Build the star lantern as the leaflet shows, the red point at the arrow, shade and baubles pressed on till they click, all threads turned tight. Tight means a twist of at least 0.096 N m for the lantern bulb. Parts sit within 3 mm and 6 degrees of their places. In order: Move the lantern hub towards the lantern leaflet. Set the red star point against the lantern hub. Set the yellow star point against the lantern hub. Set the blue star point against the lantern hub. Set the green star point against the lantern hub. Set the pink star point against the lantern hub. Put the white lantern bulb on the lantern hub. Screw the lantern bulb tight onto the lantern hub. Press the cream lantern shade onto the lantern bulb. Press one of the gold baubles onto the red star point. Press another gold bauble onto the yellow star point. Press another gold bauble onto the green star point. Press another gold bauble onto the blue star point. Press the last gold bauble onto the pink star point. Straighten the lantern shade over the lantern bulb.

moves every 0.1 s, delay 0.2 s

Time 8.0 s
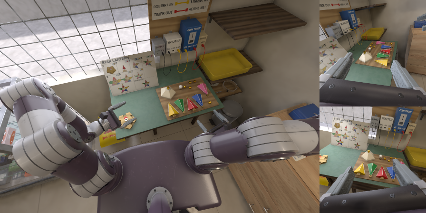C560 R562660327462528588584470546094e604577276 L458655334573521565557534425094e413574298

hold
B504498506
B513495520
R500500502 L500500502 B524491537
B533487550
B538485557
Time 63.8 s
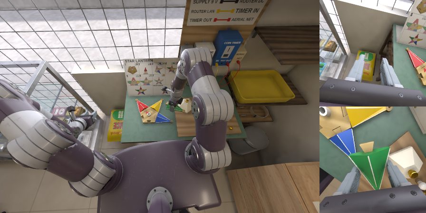C560 R523699363501600500540500592064e529576336 L394676340494562578600500508040e398571294

R467505495500452501500
R467505495499452501500
R468504495500452501500
R469505494500452501500
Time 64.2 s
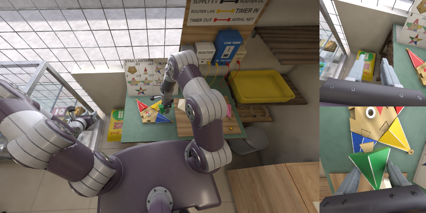C560 R507701361501600500468500595064e519579334 L394676340494562578600500508040e398571294

R469505494500452500500
R469505494500453500500
R469505495500453501500
R470506494499453501500
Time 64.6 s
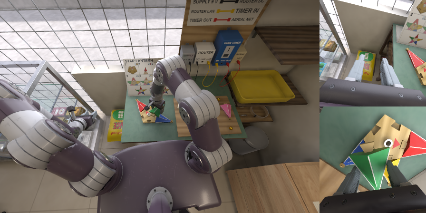C560 R493704359501600500412501548064e509582332 L394676340494562578600500508040e398571294

R472506494500453501500
R472506494500452501500
R473506493500453500500
R474506493500453500500
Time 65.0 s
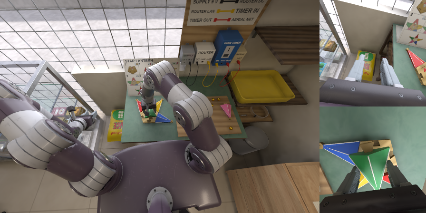C560 R480707357500600500403500476064e501586330 L394676340494562578600500508040e399571294

R474506493500453501500
R475507493500452501500
R476507493500453500500
R476507493500454501500
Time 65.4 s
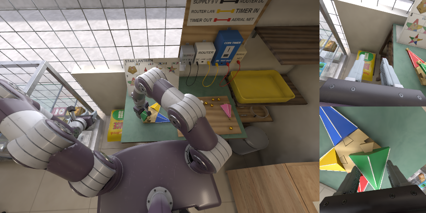C560 R468710354500600500444500417064e493592327 L394676340494562578600500508040e399571294

R477507492500455501500
R481507494501463501500
R486509496500472501500
R492513497500483500500
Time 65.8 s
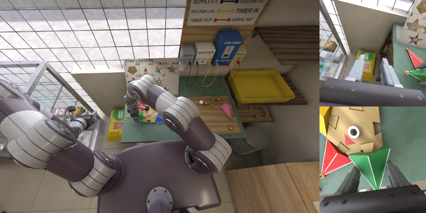C560 R457714351501600500511500401064e487598323 L394676340494562578600500508040e399571294

R497514498501492500500
R500509499
R501502499500500501500
hold
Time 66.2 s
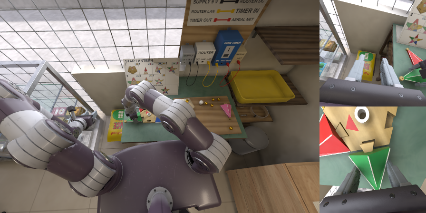C560 R454720350501600500533500406064e484604322 L394676340494562578600500508040e399571294

hold
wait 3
R502499500
hold
hold
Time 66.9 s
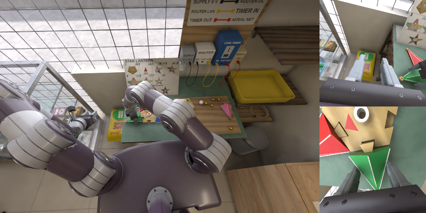C560 R454720350500600500533500406064e484605322 L394676340494562578600500508040e399571294

hold
R501499498
R501501498
R501502498
R502503498
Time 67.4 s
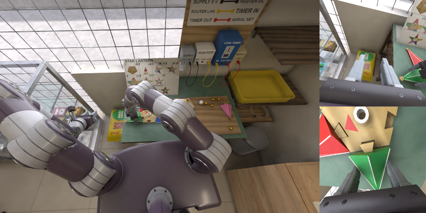C560 R454720350500600500533500406064e484605323 L394676340494562578600500508040e399571294

R502503499
R501503499
R501503499
R501503499
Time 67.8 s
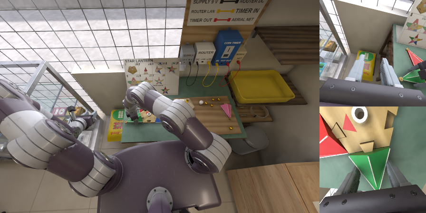C560 R454722349500600500533500406064e484606323 L394676340494562578600500508040e399571294

R501504500
R501504500
R501503499
R500503499
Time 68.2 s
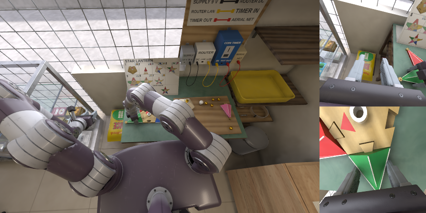C560 R454724349500600500533500406064e484608323 L394676340494562578600500508040e399571294

hold
R501500499
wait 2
R501500500500500500515
hold
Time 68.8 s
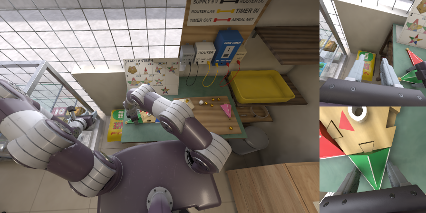C560 R454725349500600500533500406064e484609323 L394676340494562578600500508040e399571294

hold
R501499499
R501493499
R501483499
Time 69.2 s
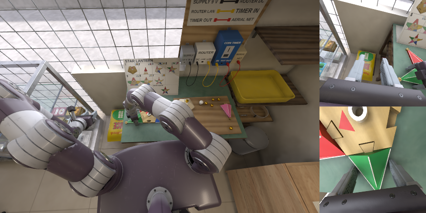C560 R454725349500600500533500406079e484610323 L394676340494562578600500508040e399571294

R506473499500502500500
R515465500500504500500
R528467502500507500500
R544477504500512500500
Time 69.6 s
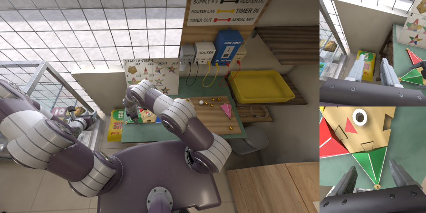C560 R456717349500600500531500405079e485603322 L394676340494562578600500508040e399571294

R555486506500515500500
R560491506499516499500
R562494506499517499500
R562495506500518499500
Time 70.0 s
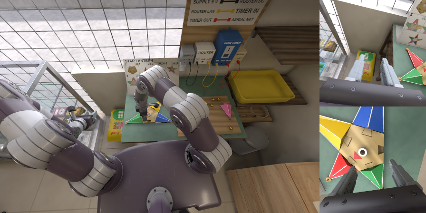C560 R475707352499600500513501401079e495588326 L394676340494562578600500508040e399571294

R562495505500519499500
R562495505500520499500
R562496506500521499500
R563497506500521499500
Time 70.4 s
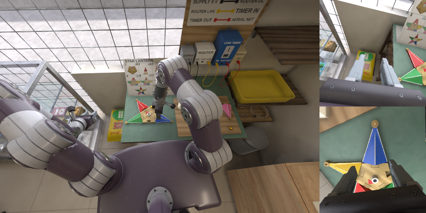C560 R502705355499600500485500401079e511582332 L394676340494562578600500508040e398571294

R562498506500521499500
R563498506500522499500
R562499506500522499500
R562500506500521499500
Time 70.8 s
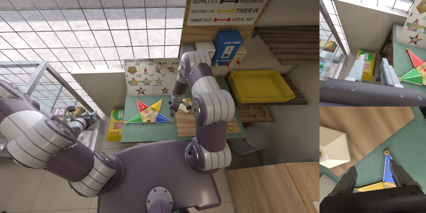C560 R528704358499600500454500411079e530579336 L394676340494562578600500508040e398571294

R562501505500520499500
R563501506500521499500
R563501506500521499500
R562502506500519499500
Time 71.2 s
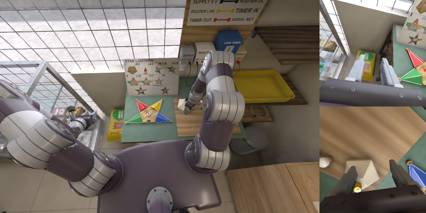C560 R555704361499600500428499430079e550580337 L394676340494562578600500508040e398571294

R561503506500518499500
R562504507500518499500
R562504507500517498500
R562505506500516498500
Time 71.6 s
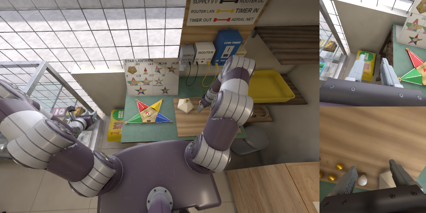C560 R582706364498600500411499454079e568584335 L394676340494562578600500508040e398571294

R562506506500515499500
R562506506500514499500
R559506505500513499500
R553506505501512499500
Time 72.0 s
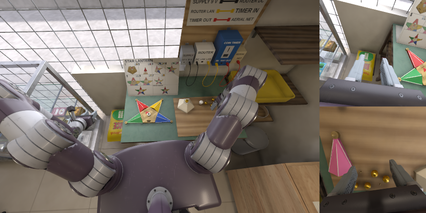C560 R609708367499600500403499476079e583594333 L394676340494562578600500508040e398571294

R540507504501509498500
R525509502500506498500
R512508500
R504504499501501499500
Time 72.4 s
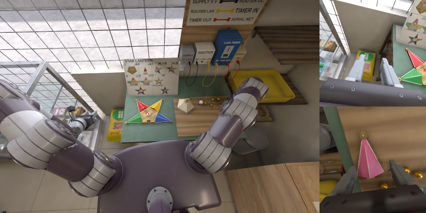C560 R628712370499600500400499491079e593607330 L393676340494562578600500508040e397571294

hold
hold
hold
hold
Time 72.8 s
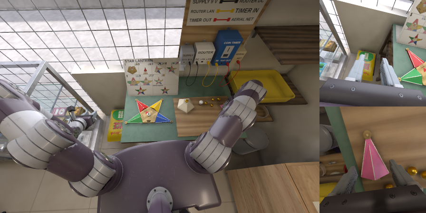C560 R631713370500600500400500493079e594612330 L394676340494562578600500508040e398571294

hold
R499499500
hold
R499499499
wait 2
R500506498500501500497
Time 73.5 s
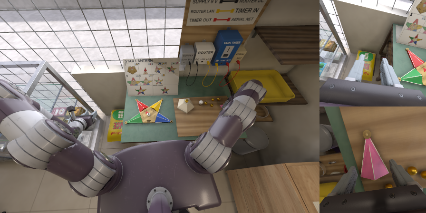C560 R630714370500600500400500493079e594612330 L394676340494562578600500508040e398571294

R500513497499502500500
R500515498
R500514499
R500511499
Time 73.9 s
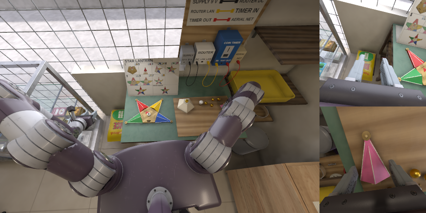C560 R631717369500600499400500495076e594615330 L394676340494562578600500508040e398571294

R499508499
R499504499501500500497
R500500499501500500497
hold
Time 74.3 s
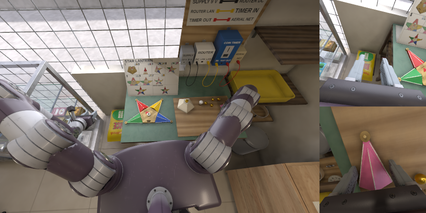C560 R630723369500600499400500495076e594621330 L394676340494562578600500508040e398571294

R500499499500500500497
hold
R499499500500500499497
hold
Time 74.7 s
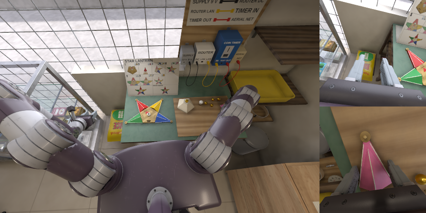C560 R631723369499600500400499495070e594621329 L394676340494562578600500508040e398571294

R499498499500500500497
hold
R500499499500500500497
R500499499
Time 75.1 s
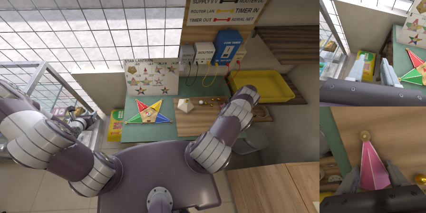C560 R630723369500600499400500495064e594621330 L394676340494562578600500508040e398571294

hold
hold
R500488499
R500475499
R499461498
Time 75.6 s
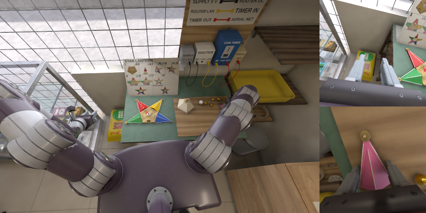C560 R630723369500600499400500495063e594621330 L394676340494562578600500508040e398571294

R497451498500501500500
R489447500500503501500
R478450503500506501500
R463462507499512501500
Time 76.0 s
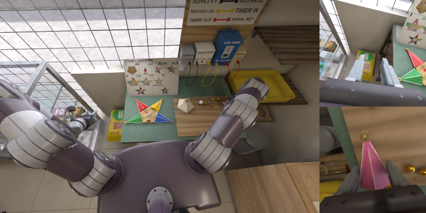C560 R630707369501600500400501496063e593605329 L394676340493562578600500508040e398571294

R450473510499516501500
R443482511500516501500
R440487510500514501500
R439491508500512501500
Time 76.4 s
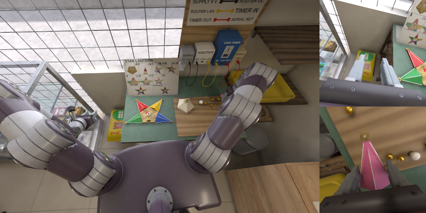C560 R616690373500600500401500512063e584586330 L394676340493562578600500508040e398571294

R438494506500511501500
R438498505499509501500
R438500503499507501500e467490510 Le501500500
R438502500500505501500
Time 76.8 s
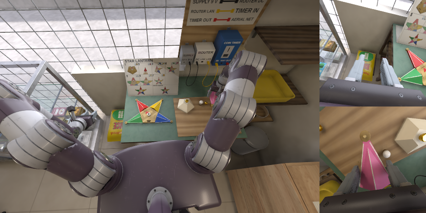C560 R589686377501600501405501531063e569577333 L394676340493562578600500508040e398571294

R438504497500505501500
R439505493500504501500
R439506490501503501500
R440508486
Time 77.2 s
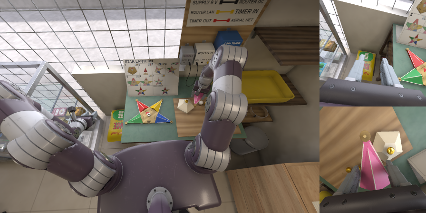C560 R562688377501600500408501540063e554574336 L394677340494562578600500508040e398572294

R441509484
R443511481
R444512479500499502500
R445513476500496502500
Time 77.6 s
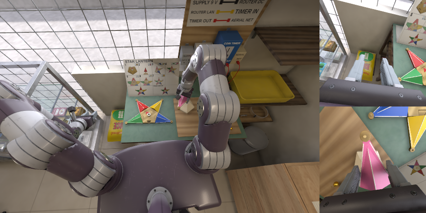C560 R536692372501600501410501543063e537573336 L394677340494562578600500508040e398572294

R447516472499493501500
R451518468499491501500
R453519465500489501500
R456521461500486501500
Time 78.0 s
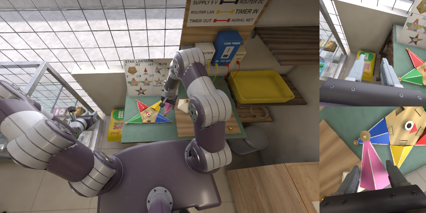C560 R512698362501600500407501538063e521576333 L394677340494562578600500508040e398572294

R460522460500484501500
R464522461500484501500
R467520464500485501500
R475518470500488501500
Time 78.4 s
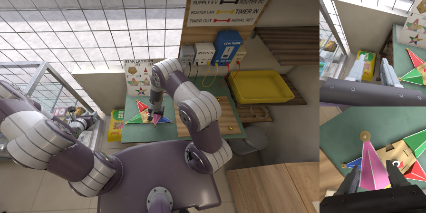C560 R492707346501600501402501518063e504583327 L394677340494562578600500508040e398572294

R483516479500492501500
R490517487499495501500
R496517493
R499510498500499501500
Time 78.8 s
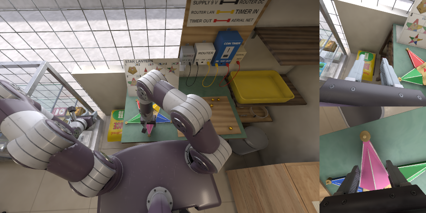C560 R481716334501600501400501500063e493590320 L394677340494562578600500508040e399572294

hold
hold
hold
R501499499
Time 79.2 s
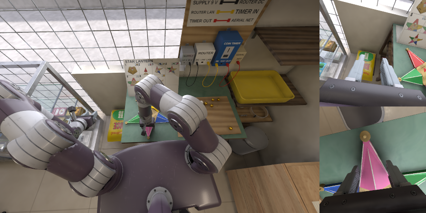C560 R479721332500600500400500498063e491594320 L394677340494562578600500508040e399572294

hold
R502499499
hold
hold
hold
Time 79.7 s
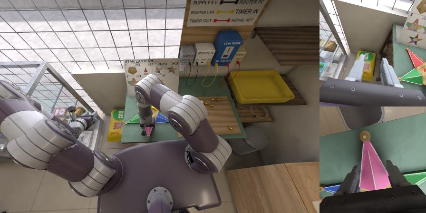C560 R479720332500600500400500498063e491594320 L394677340494562578600500508040e399572294

R501501499
R501503499500501500500
R502503499
R501503499
R501504499
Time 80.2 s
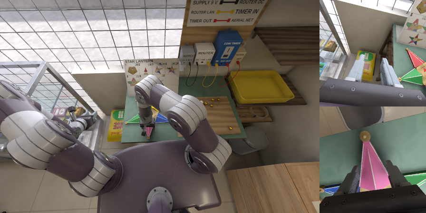C560 R480721332500600500400500499063e491595321 L394677340494562578600500508040e399572294

R501504499
R501503499
R501503500
R501503500500500500500
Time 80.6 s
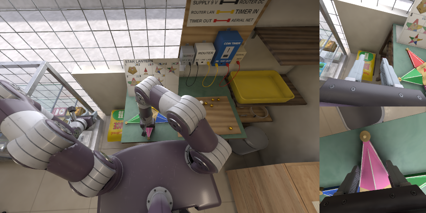C560 R480723331500600500400500499063e490597321 L394677340494562578600500508040e399572294

R501503500
R501504499
R501504499
R501502499
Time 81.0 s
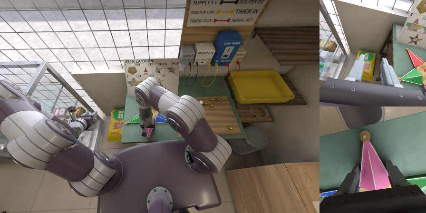C560 R480725332500600500400500499063e490598321 L394677340494562578600500508040e399572294

R501499499
hold
hold
hold
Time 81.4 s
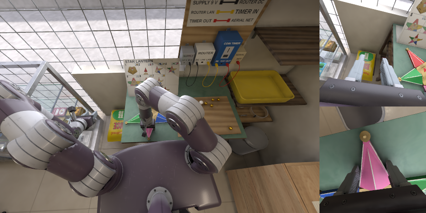C560 R480726331500600500400500499063e490599321 L394677340494562578600500508040e399572294

hold
hold
R501499500500500500515
hold
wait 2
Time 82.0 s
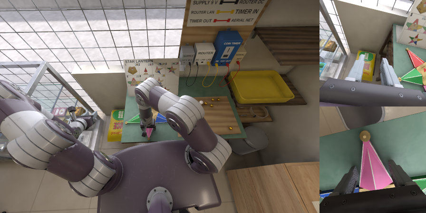C560 R480726332501600500400501499078e490599321 L394677340494562578600500508040e399572294

R500498499
R501489500
R503478502500501500497
R511474510500505500500
R520474521500509500500
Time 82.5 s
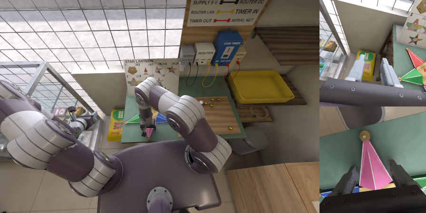C560 R480724332500600500400500499078e490597321 L394677340494562578600500508040e399572294

R528477533500513500497
R536480540499515500500
R541481543500511499497
R544482542
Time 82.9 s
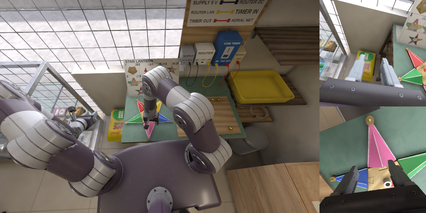C560 R487713341500600500401500512072e499587326 L394677340494562578600500508040e399572294

R547483538500496499497
R551484535500488500500
R554486532501481500497
R556488529501476499500
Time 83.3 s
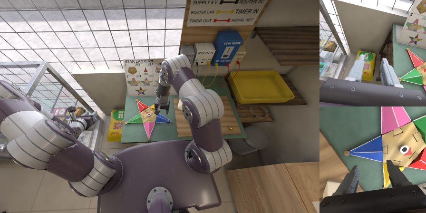C560 R506705359500600499402500518066e516582334 L394677340494562578600500508040e398572294

R558489526501473499497
R559490523501472499500
R560491519500470499497
R561492516500468499500
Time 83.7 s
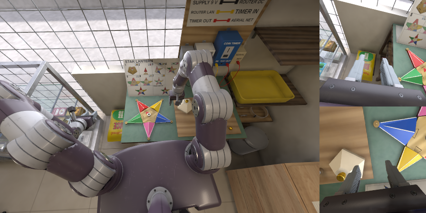C560 R530699372499600500401499484060e534580339 L394677340494562578600500508040e398572294

R563493513501466499497
R562495511501463499500
R558499508500462499497
R552505505500465498500
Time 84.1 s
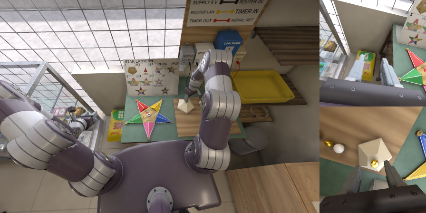C560 R556696380499600500420499439054e551581340 L394677340494562578600500508040e398572293

R538518504501474498497
R524529502501484499500
R511528501501492499500
R503521500
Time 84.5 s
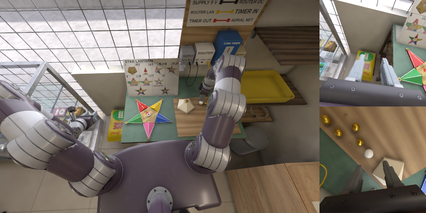C560 R577699383499600499460499409048e564588341 L394677340494562578600500508040e398572294

R501511499
hold
R500500499500500500500
hold
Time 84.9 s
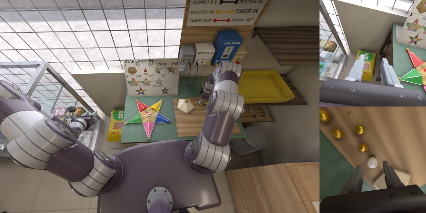C560 R581709383500600500466500406048e566596342 L394677340494562578600500508040e398572293

hold
hold
hold
R499499499
hold
